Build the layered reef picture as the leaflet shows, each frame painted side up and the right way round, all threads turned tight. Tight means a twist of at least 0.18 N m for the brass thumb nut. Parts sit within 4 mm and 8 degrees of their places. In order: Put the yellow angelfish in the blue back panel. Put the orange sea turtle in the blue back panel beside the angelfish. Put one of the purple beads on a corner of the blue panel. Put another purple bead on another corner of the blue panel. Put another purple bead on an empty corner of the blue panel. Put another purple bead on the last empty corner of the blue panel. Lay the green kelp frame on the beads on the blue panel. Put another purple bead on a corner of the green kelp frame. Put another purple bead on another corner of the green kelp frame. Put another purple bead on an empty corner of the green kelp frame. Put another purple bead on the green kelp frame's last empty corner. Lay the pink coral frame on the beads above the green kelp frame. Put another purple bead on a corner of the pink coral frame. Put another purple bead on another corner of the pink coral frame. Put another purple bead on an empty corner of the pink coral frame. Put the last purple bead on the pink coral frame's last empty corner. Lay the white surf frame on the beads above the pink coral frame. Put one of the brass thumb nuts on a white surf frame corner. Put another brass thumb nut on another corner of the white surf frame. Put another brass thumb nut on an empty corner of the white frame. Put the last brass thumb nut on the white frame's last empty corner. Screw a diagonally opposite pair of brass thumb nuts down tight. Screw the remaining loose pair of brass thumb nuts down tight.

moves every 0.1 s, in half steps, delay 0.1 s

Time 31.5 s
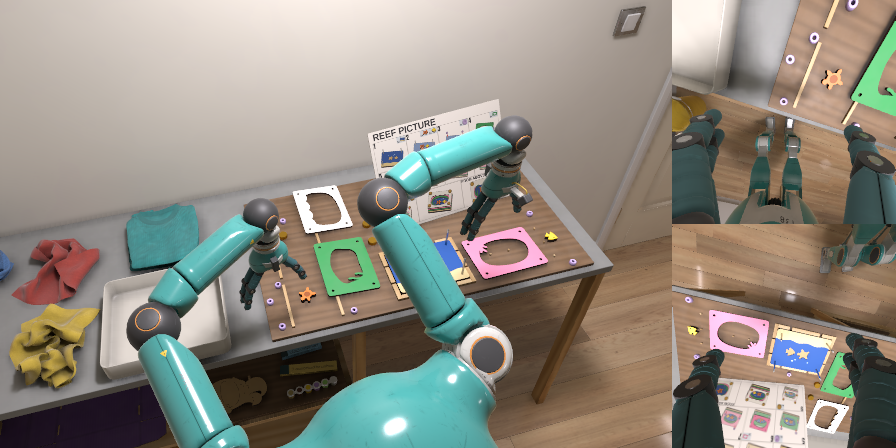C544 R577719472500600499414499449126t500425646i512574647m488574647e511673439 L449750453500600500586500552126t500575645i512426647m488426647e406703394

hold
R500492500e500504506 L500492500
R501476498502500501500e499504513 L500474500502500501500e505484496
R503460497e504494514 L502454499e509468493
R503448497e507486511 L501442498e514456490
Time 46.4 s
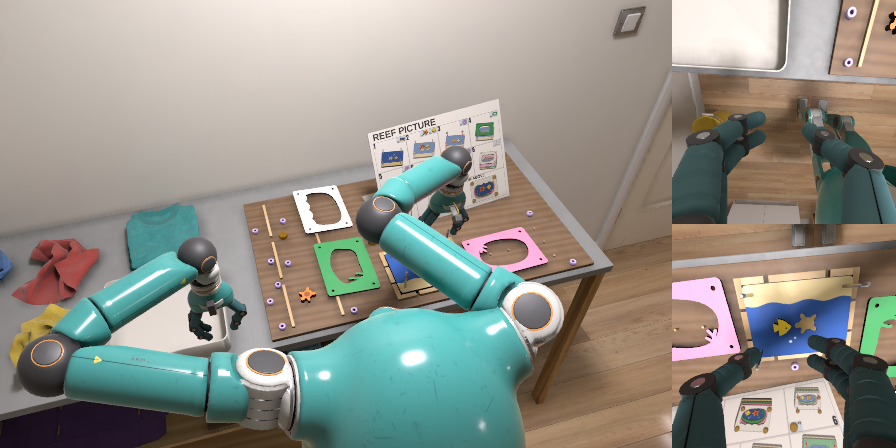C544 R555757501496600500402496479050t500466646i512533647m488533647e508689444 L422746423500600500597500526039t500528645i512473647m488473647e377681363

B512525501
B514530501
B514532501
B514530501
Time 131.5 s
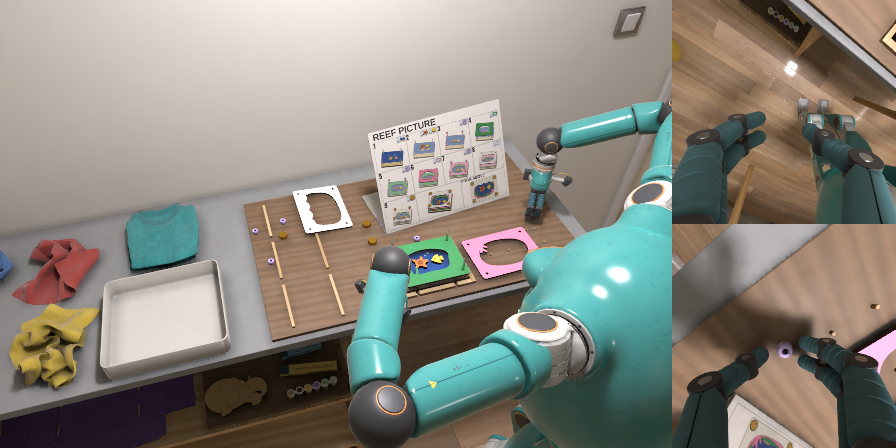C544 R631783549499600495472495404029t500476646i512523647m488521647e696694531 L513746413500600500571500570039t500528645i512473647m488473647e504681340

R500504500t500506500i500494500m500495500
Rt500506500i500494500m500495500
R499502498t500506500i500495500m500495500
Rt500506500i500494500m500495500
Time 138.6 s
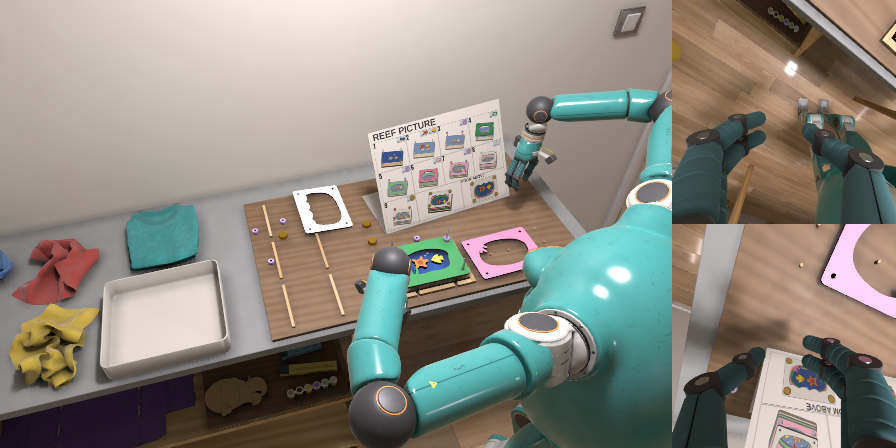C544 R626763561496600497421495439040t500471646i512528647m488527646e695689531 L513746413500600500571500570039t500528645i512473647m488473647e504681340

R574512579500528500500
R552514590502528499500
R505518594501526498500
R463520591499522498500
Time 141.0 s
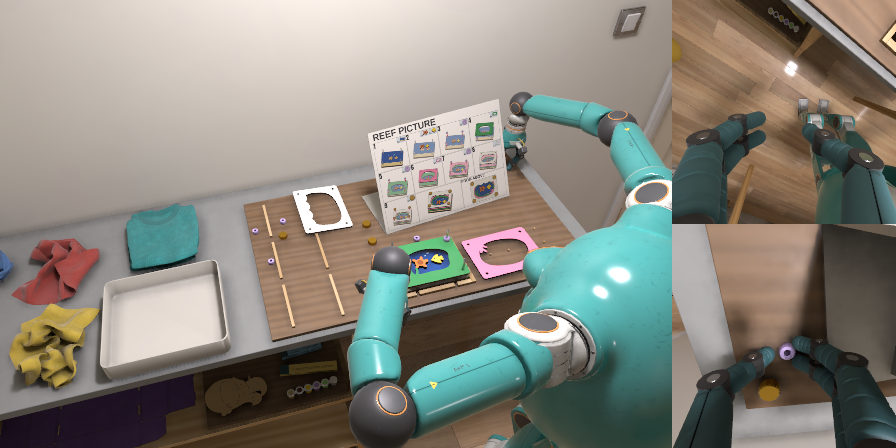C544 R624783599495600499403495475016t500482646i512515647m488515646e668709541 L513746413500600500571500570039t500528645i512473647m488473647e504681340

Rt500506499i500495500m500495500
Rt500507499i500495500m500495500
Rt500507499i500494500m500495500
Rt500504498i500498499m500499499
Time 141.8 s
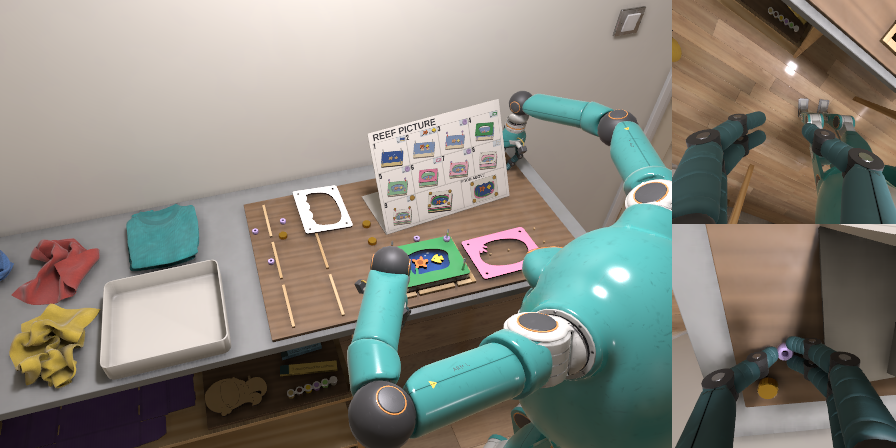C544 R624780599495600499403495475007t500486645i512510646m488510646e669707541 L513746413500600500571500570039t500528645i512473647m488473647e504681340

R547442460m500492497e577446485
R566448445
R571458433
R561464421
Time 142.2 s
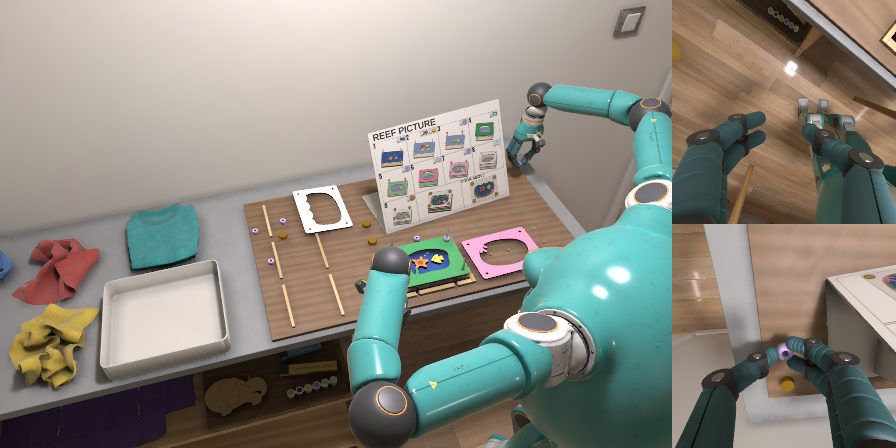C544 R636769588495600500403495475007t500486645i512510646m488510646e688696535 L513746413500600500571500570039t500528645i512473647m488473647e504681339

R544470411
R511474404
R478478404
R452484409
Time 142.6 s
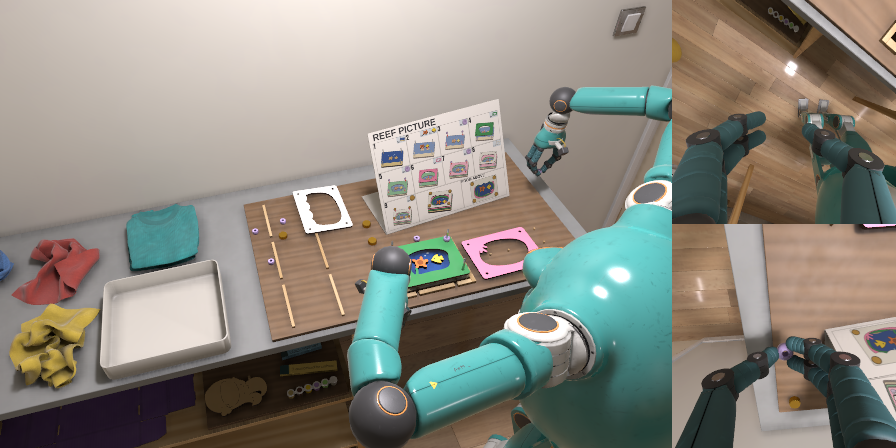C544 R639763568495600500403495475007t500486645i512510646m488510646e701687527 L513746413500600500571500570039t500528645i512473647m488473647e504681339

R437488416498500499500
R432490417
R430490420
R428490418e459508524
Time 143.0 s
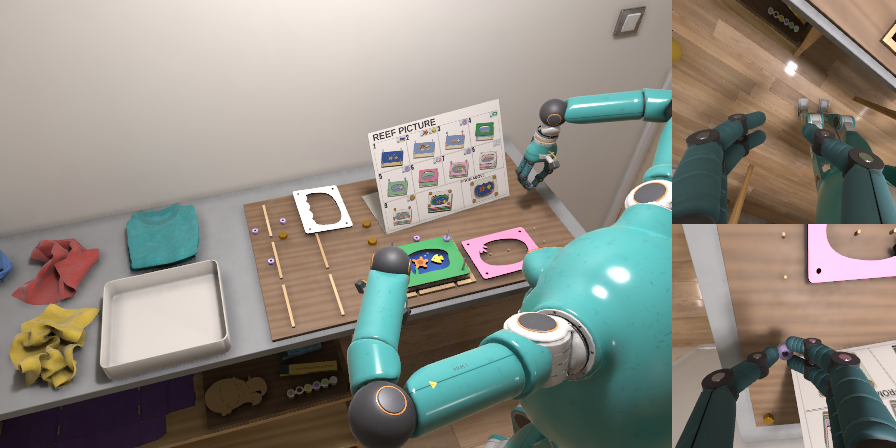C544 R624761549496600500403496475007t500486645i512510646m488510646e697688530 L513746413500600500571500570039t500528645i512473647m488473647e504681340

R428490420
R428490420
R430496418498500499500
R428488420
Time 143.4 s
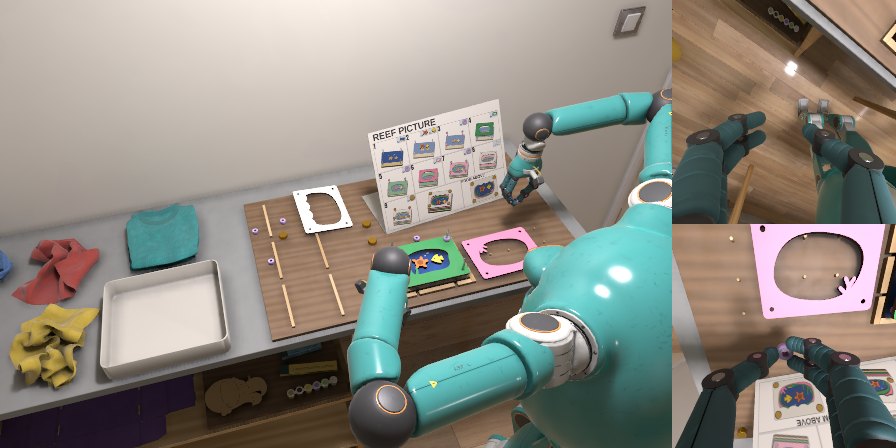C544 R608759532495600499403495475007t500486645i512510646m488510646e684691536 L513747413500600500571500570039t500528645i512473647m488473647e504681340

R430490420
R430490420
R428490420e400512519
R430490420e393508511
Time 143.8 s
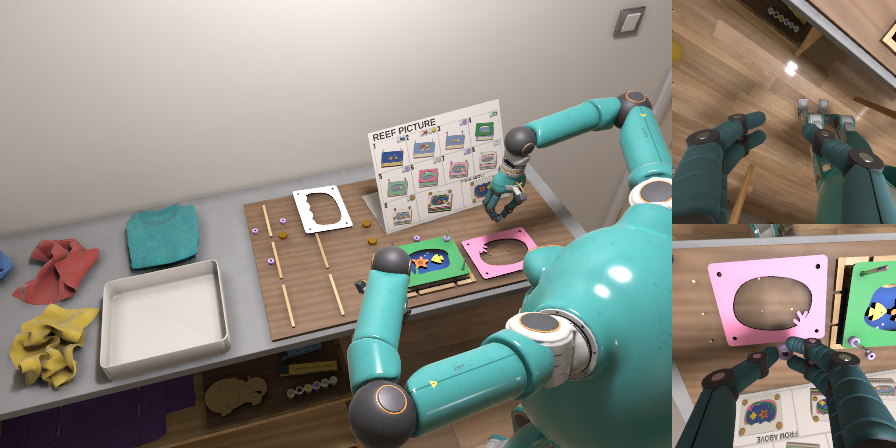C544 R593757515495600499403495475007t500486645i512510646m488510646e665695541 L513746413500600500571500570039t500528645i512473647m488473647e504681340

R430492418499500498500e389510503
R428488420t500509496i500492497m500491496
R433502423
R443516437
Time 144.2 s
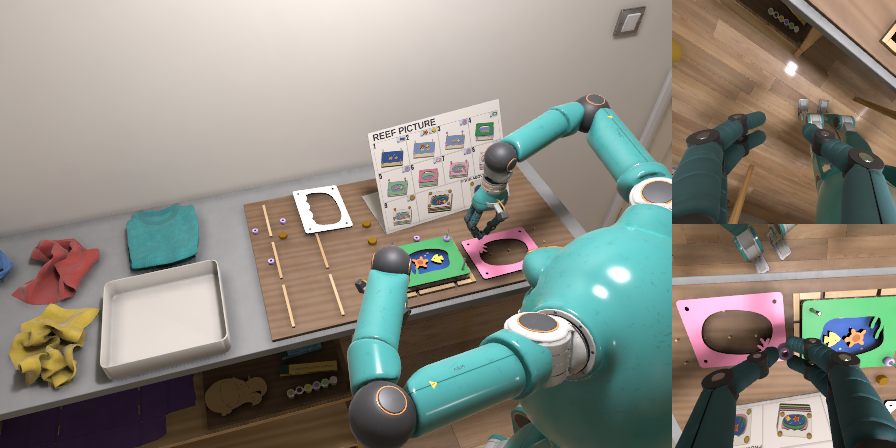C544 R577756497496600499403496475007t500486645i512510646m488510646e641697540 L513746413500600500571500570039t500528645i512473647m488473647e504681340

R458524453
R479518475
hold
hold
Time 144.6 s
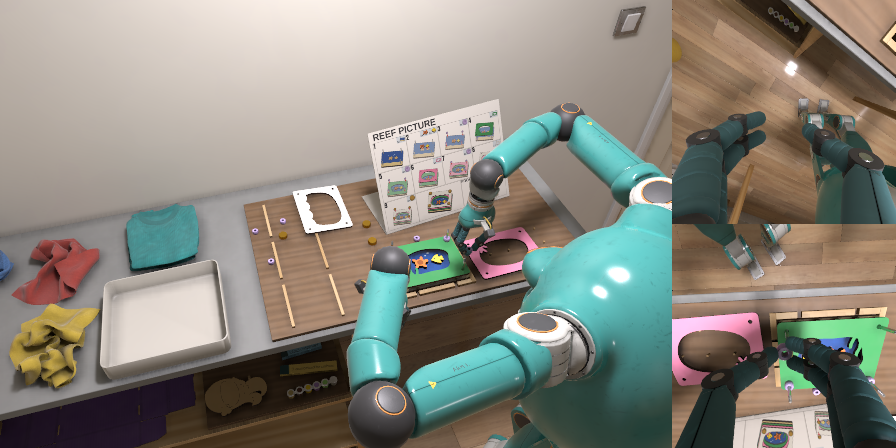C544 R571759491496600499403496475007t500486645i512510646m488510646e632700537 L513746413500600500571500570039t500528645i512473647m488473647e504681340

hold
R496510499501500504500
R493518496502500506500
R495522495500500506500
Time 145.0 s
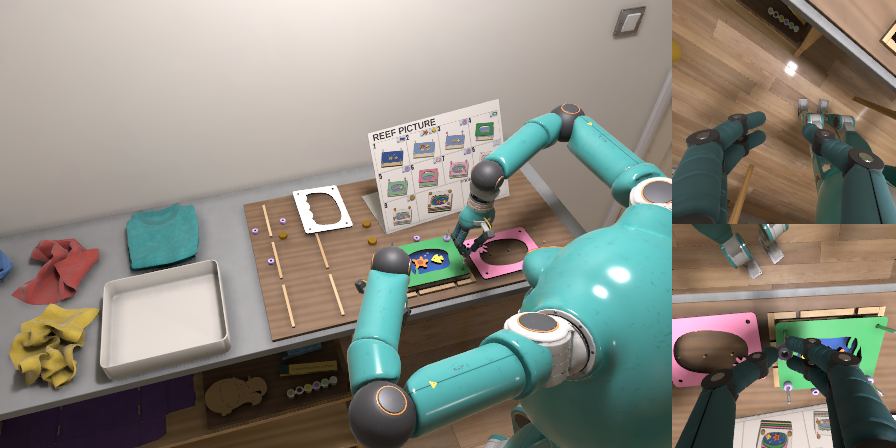C544 R571761491493600499403493475007t500486645i512510646m488510646e632702537 L513746413500600500571500570039t500528645i512473647m488473647e504681340

R496522499
R498520501501500502500
R500520500
R500528500
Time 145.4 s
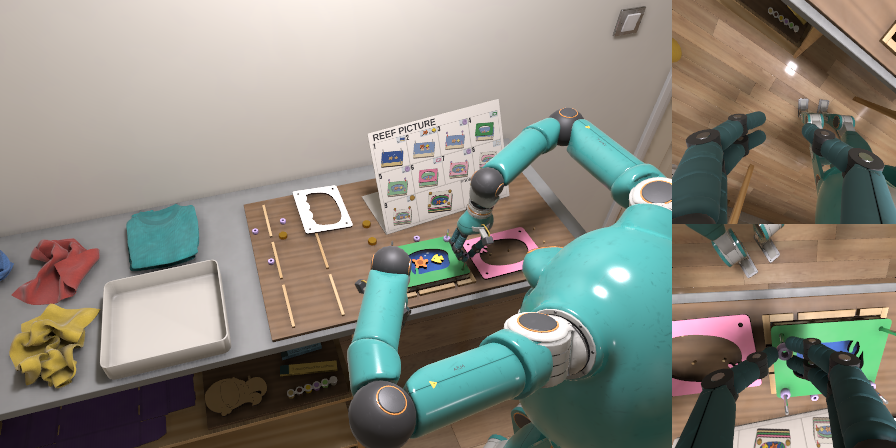C544 R570766490491600500403492475007t500486645i512510646m488510646e632704538 L513746413500600500571500570039t500528645i512473647m488473647e504681340

R500534500
R500538500
R500538500
R500528500
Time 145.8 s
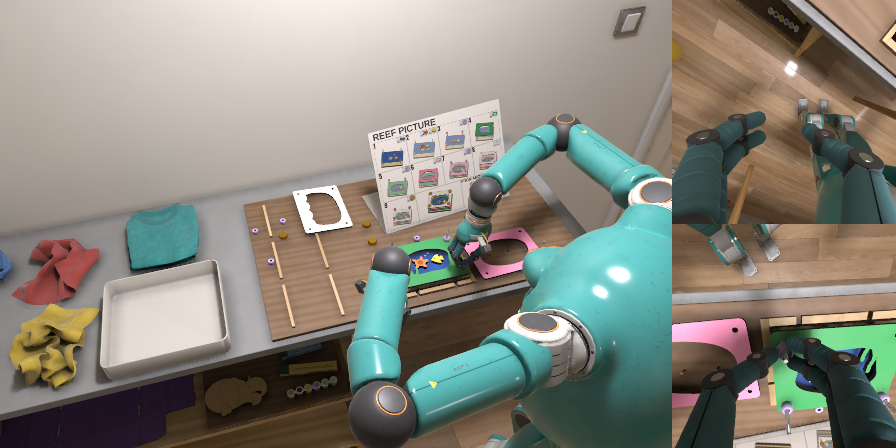C544 R570774490492600500403492475007t500486645i512510646m488510646e632709537 L513746413500600500571500570039t500528645i512473647m488473647e504681340

R500516500
R500508500
hold
hold
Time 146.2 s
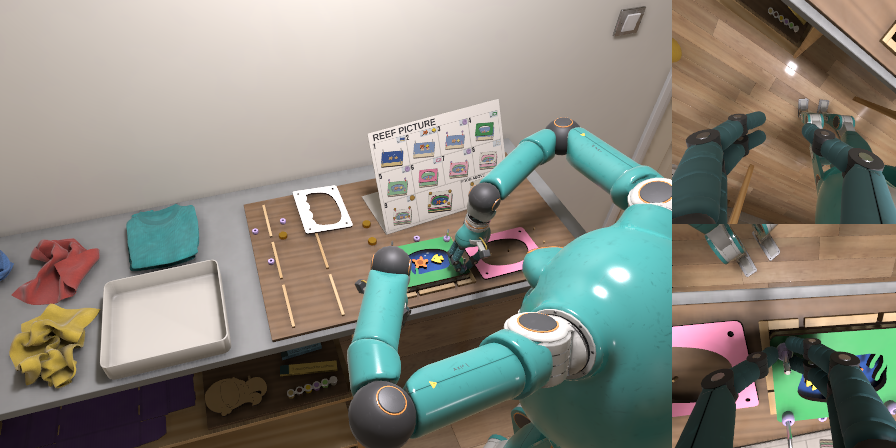C544 R570776490492600500403492475007t500486645i512510646m488510646e632711537 L513746413500600500571500570039t500528645i512473647m488473647e504681340

R499502498t500507498i500494498m500494498
Rt500502499i500498499m500498499
R500502500t500499500i500501500m500501500
Rt500498500i500502500m500502500
Rt500497500i500503500m500503500
R500498500t500496500i500505500m500504500
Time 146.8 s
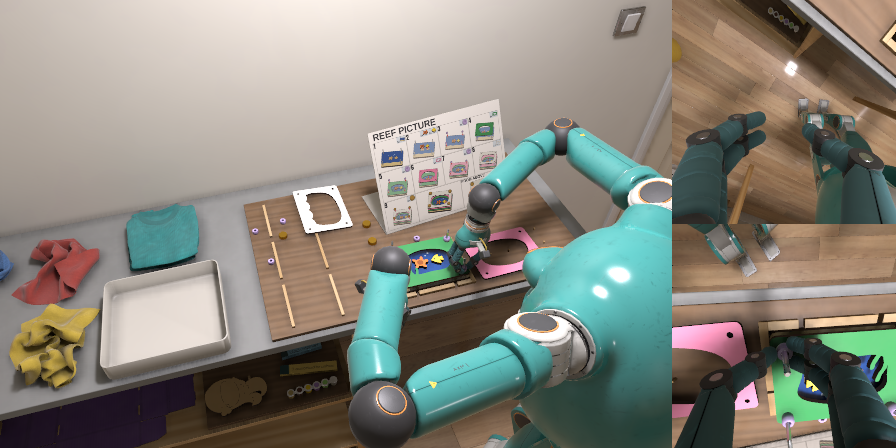C544 R570776490492600500403492475011t500484646i512511646m488512646e632711537 L513746413500600500571500570039t500528645i512473647m488473647e504681340

R500482500t500489500i500514500m500514500
R501462502t500490500i500514500m500514500
R499438504i500511500e499456502
R492426510499502498500t500497500
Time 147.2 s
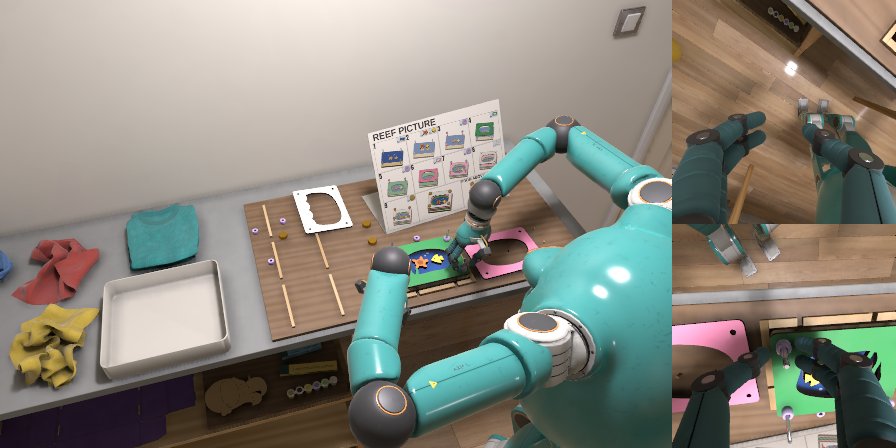C544 R570771491491600500403492475033t500474646i512524647m488524646e632706538 L513746413500600500571500570039t500528645i512473647m488473647e504681340

R473440537499506498500
R451468563499510498500
R440492577499514498500
R439504579499516498500
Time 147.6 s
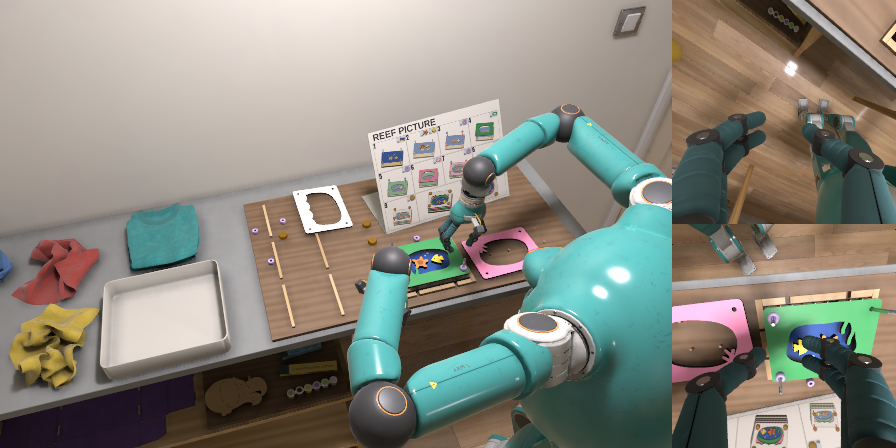C544 R563760500493600499402493481038t500472646i512527647m488527646e631701537 L513746413500600500571500570039t500528645i512473647m488473647e504681340

R439512581499516498500
R441518580500516500500
R446534575502516499500e467514486
R452550565502516499500e465520485
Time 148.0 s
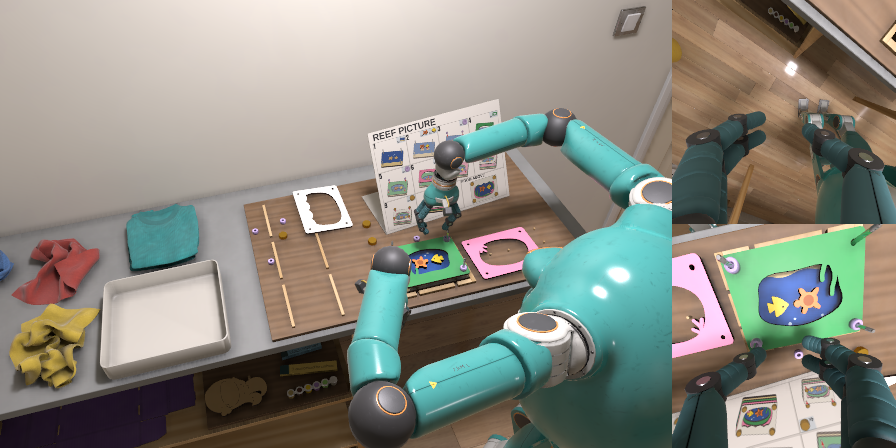C544 R550763518494600499400494493038t500472646i512527647m488527646e624704535 L513746413500600500571500570039t500528645i512473647m488473647e504681340

R466560542502512499500e473528487
R483562521500508500500
R494538508
hold
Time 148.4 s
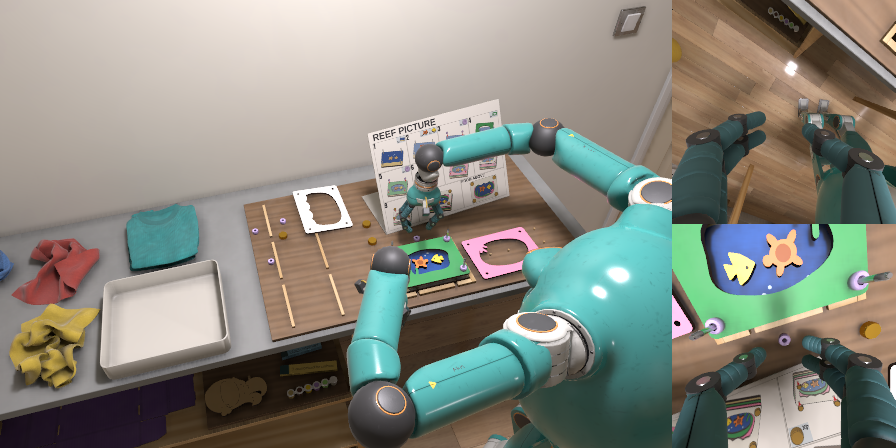C544 R544775526495600499400495501038t500472646i512527647m488527646e620710532 L513746413500600500571500570039t500528645i512473647m488473647e504681340

R500500500502500501500
hold
hold
R502516499t500505500i500496500m500497500
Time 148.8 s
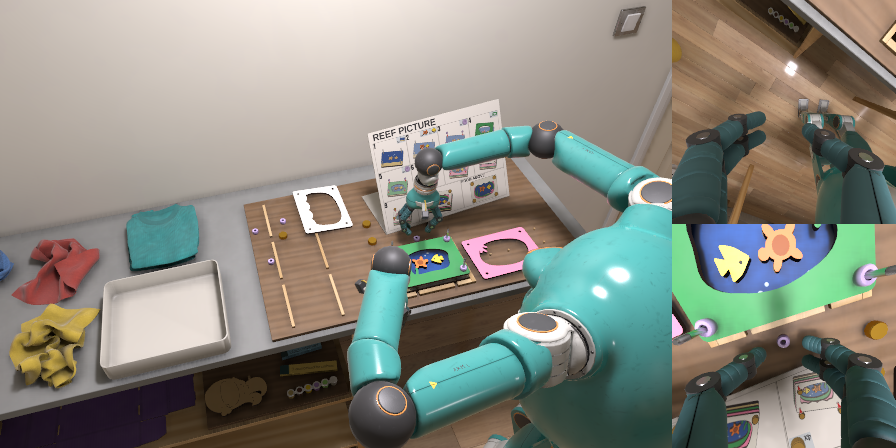C544 R544775526495600500400495501038t500472646i512527647m488527646e621710533 L513746413500600500571500570039t500528645i512473647m488473647e504681340

R502532501t500506500i500495500m500496500
R502540501t500506500i500495500m500496500
R502534501t500506500i500495500m500496500
R502524499t500506500i500495500m500496500
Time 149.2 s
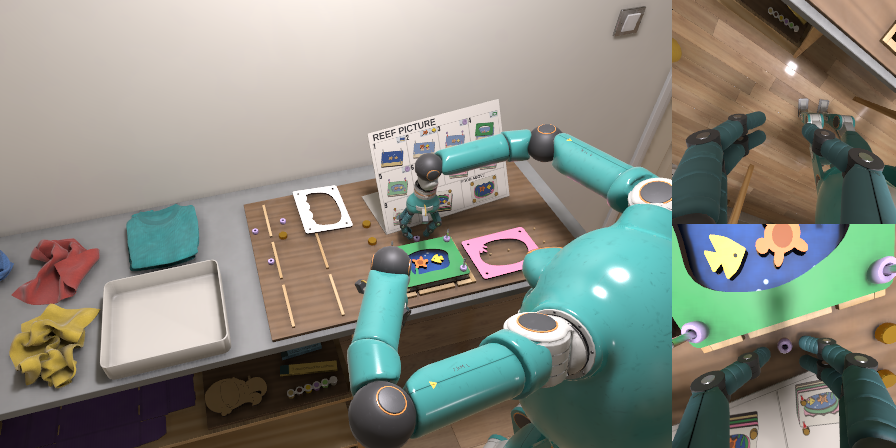C544 R545782526495600500400495501028t500478646i512523647m488523646e621714532 L513746413500600500571500570039t500528645i512473647m488473647e504681340

R500512500t500506500i500495500m500496500
R500506500t500506500i500495500m500496500
Rt500505500i500495500m500496500
Rt500506499i500495500m500496500
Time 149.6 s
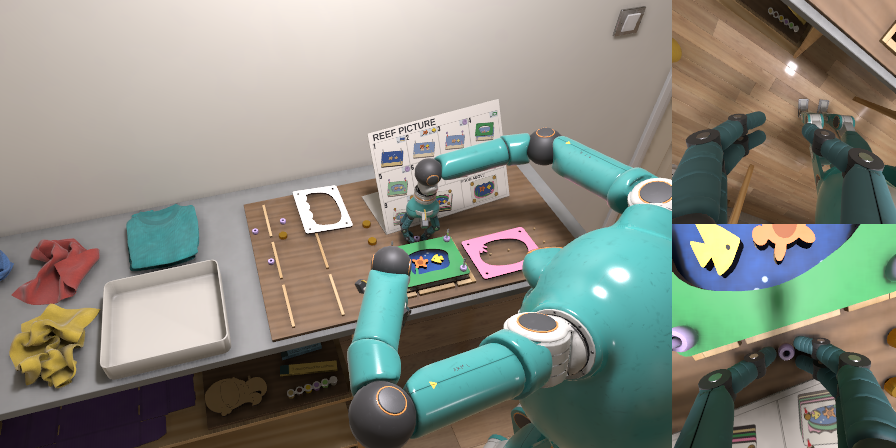C544 R545784526495600500400495501017t500484646i512517647m488519646e621714532 L513746413500600500571500570039t500528645i512473647m488473647e504681340

Rt500506499i500495500m500496500
Rt500506499i500495500m500496500
Rt500501500i500499500m500496500
Rt500503499i500498499m500499500
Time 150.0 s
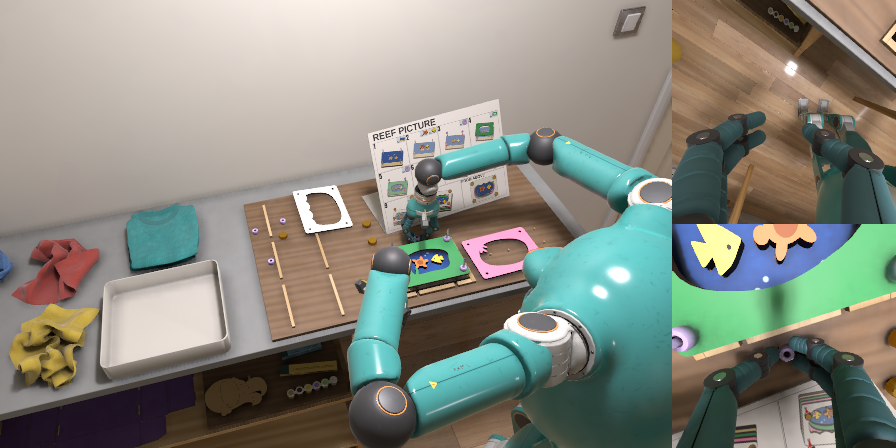C544 R545784526495600500400495501010t500487646i512513647m488515647e621714532 L513746413500600500571500570039t500528645i512473647m488473647e504681340

Rt500508497i500495498m500497499
R500500500t500512495i500492497m500494498
R498484501i500492497m500493497
R496462495t500511495i500490496m500492497
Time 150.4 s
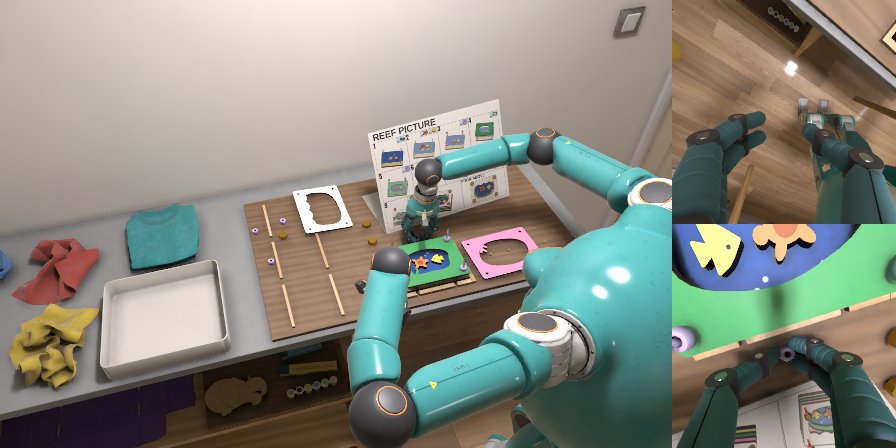C544 R545784526495600500400495501008t500489645i512512647m488514647e621714532 L513747413500600500571500570039t500528645i512473647m488473647e504681340

R492444469
R484436442
R478440421t500510496e467464484
R475448407
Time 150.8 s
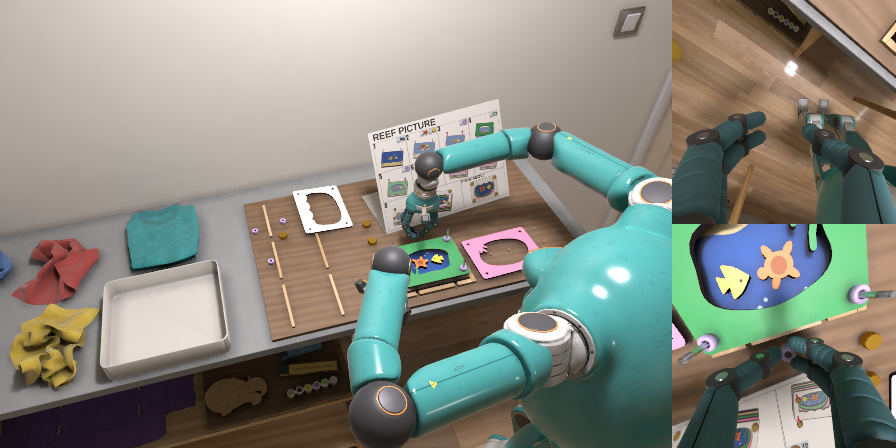C544 R542772518494600500400494501007t500489645i512512647m488513646e617707531 L513746413500600500571500570039t500528645i512473647m488473647e504681340

R474454404499500498500
R474458404
R471458402
R473464402
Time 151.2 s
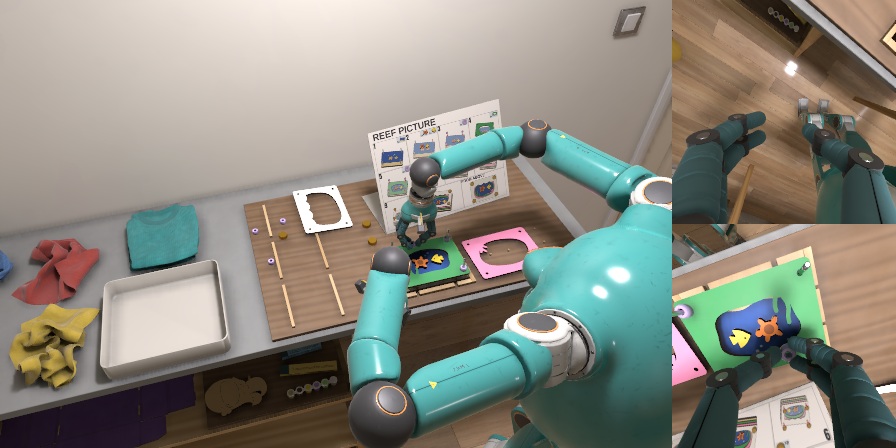C544 R536762497495600500400495501006t500490645i512512647m488513646e606703524 L513746413500600500571500570039t500528645i512473647m488473647e504681340

R477484417
R483504436
R491510467500500500500
R497504490
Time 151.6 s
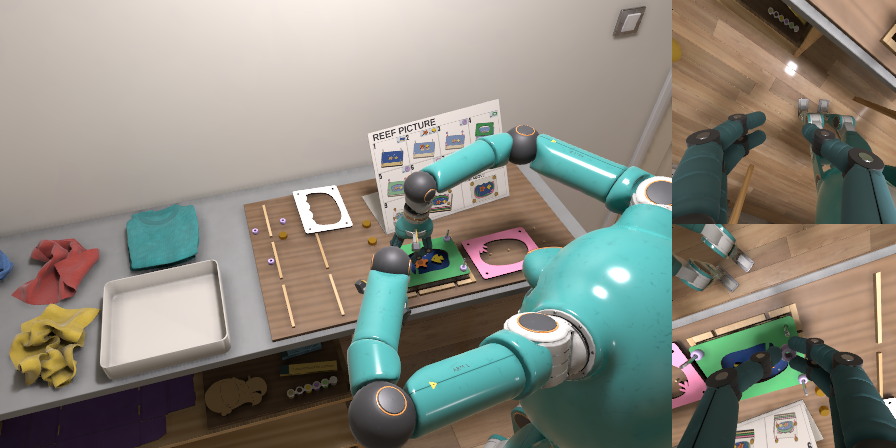C544 R532759480495600500400495501006t500490645i512512647m488512646e599702517 L513746413500600500571500570039t500528645i512473647m488473647e504681340

R500500500
hold
R500502500
R501508502497500503500e506500507
R502516501495500505500
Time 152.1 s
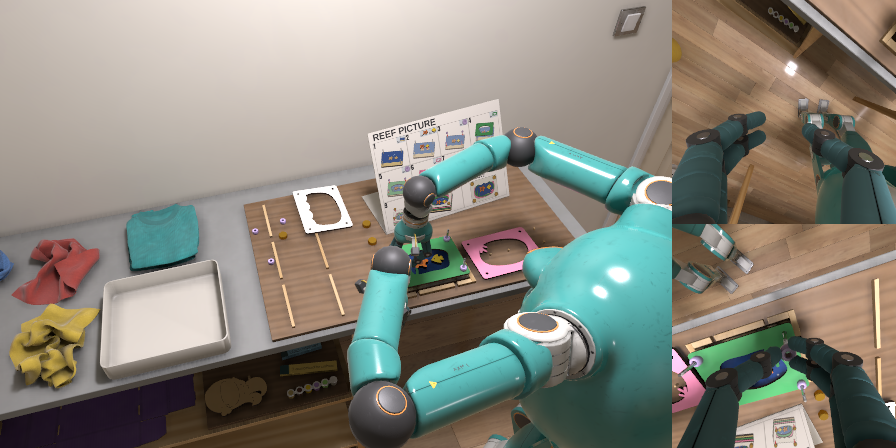C544 R531760480495600500400495501006t500490645i512512647m488512646e599702517 L513746413500600500571500570039t500528645i512473647m488473647e504681340

R503520503495500505500
R501520502497500505500
R500518500
R500520500
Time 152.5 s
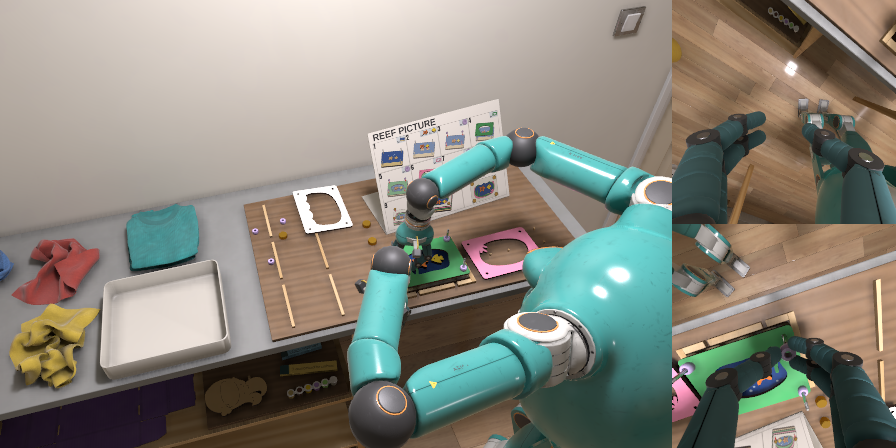C544 R532764480491600497400491501007t500489645i512512647m488513646e601705519 L513746413500600500571500570039t500528645i512473647m488473647e504681340

R500528500
R500536500
R500540500
R500542500
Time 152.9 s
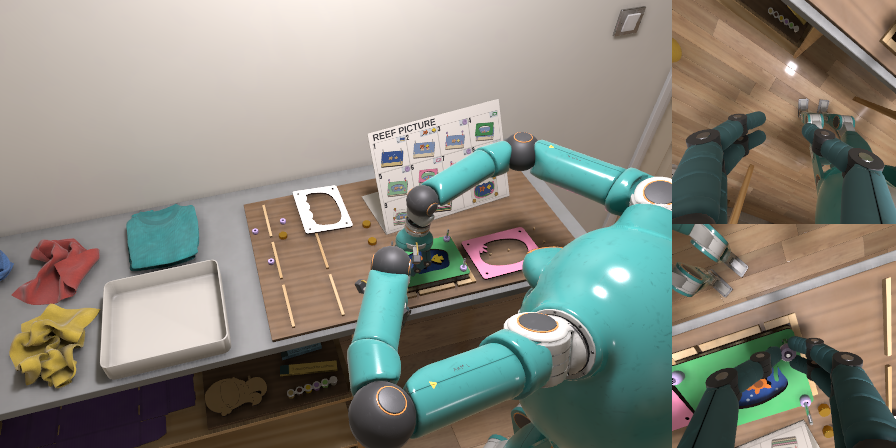C544 R531769480490600497400490501006t500489645i512512646m488513646e601709519 L513746413500600500571500570039t500528645i512473647m488473647e504681340

R500540500
R498522501
hold
R502502499
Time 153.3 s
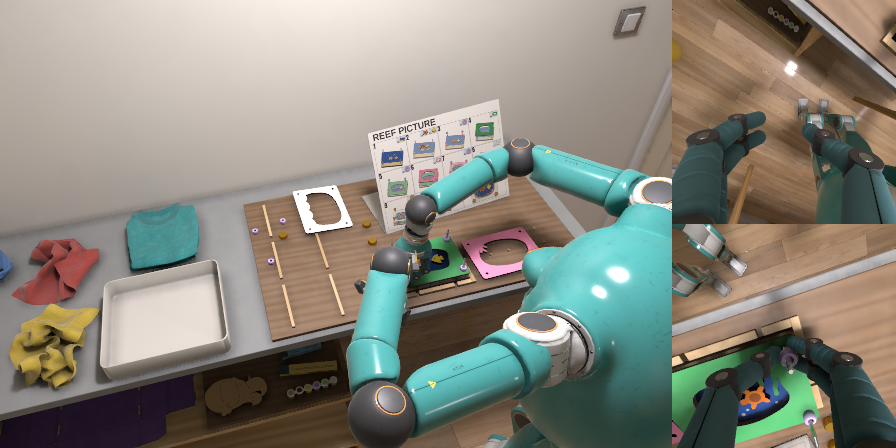C544 R531776481491600497400491501007t500489645i512511646m488514646e601712518 L513746413500600500571500570039t500528645i512473647m488473647e504681340

hold
hold
Rt500508497i500494498m500494498
R500502500t500503499i500498499m500498499
Rt500499500i500501500m500501500
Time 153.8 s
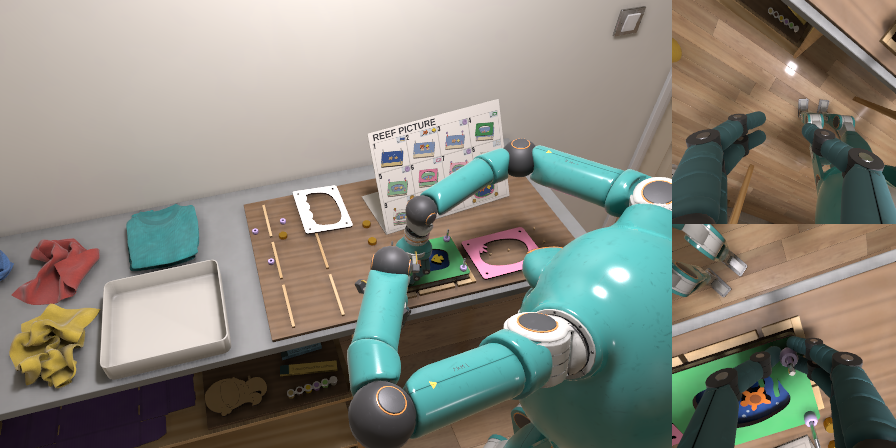C544 R532776480491600497400491501007t500489645i512511646m488514646e601712518 L513746413500600500571500570039t500528645i512473647m488473647e504681340

Rt500498500i500502500m500502500
Rt500496500i500503500m500503500
R500500500t500495500i500504500m500504500
R500484500t500484500i500513500m500513500
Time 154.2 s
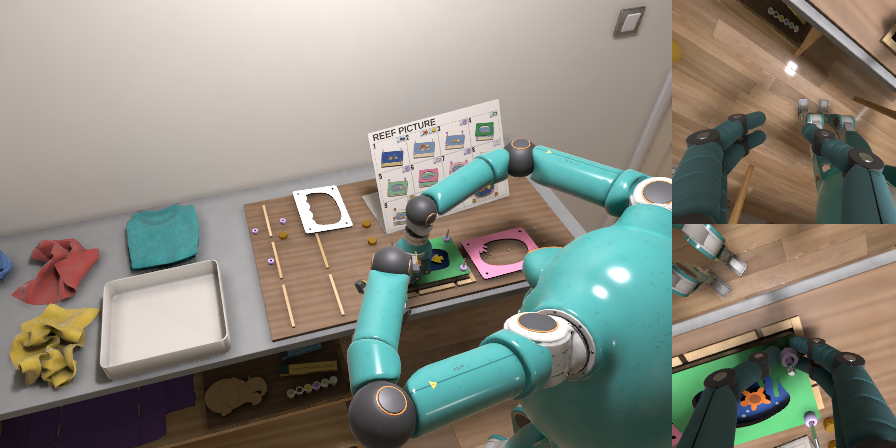C544 R531776480491600497400491501012t500487645i512515646m488517646e601712518 L513746413500600500571500570039t500528645i512473647m488473647e504681340

R500462500t500474500i500519500m500519500
R503436503500496500500t500481500m500514500
R511424509502488499500t500491500i500509500m500507500e508452512
R538442527502472499500t500499500e531460531
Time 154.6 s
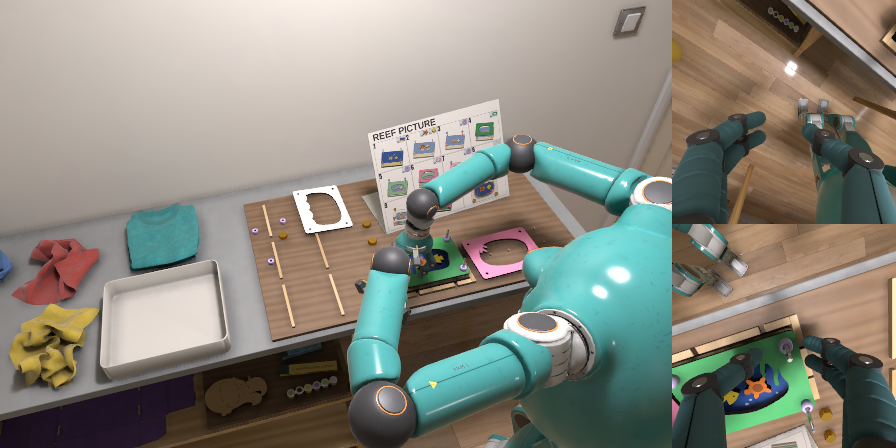C544 R532766481491600497400491499051t500465645i512532647m488533647e602705520 L513746413500600500571500570039t500528645i512473647m488473647e504681340

R566470544504456499500e559478548
R579492555504444499500
R584506556503436497500
R583512554503432497500
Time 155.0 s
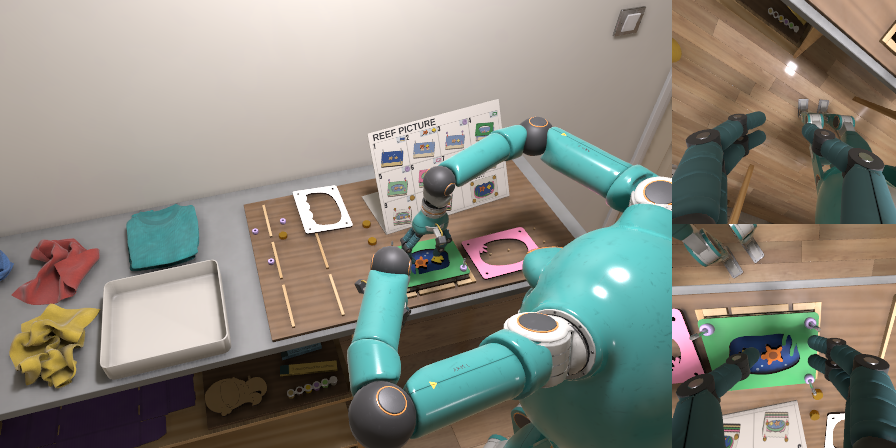C544 R546760490492600498407492464052t500465645i512533647m488534647e617703531 L513746413500600500571500570039t500528645i512473647m488473647e504681340

R578512551503432497500
R576510552503430497500
R574510552504430499500e578492528
R576512552502430499500
